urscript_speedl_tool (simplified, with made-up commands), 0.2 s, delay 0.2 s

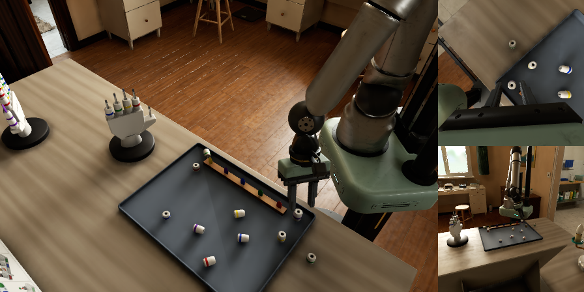R 208 670 469, 7 94 -33, -98 0 -22, 38. Base. Camera 743, 0 71 70, 100 -1 0

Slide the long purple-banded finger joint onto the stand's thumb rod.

speedl(in_tool([-0.021, 0.004, 0.056, 0.00, 0.00, 0.00]), a=5)
rq_move(166)
set_base([0.000, 0.000, 0.00])
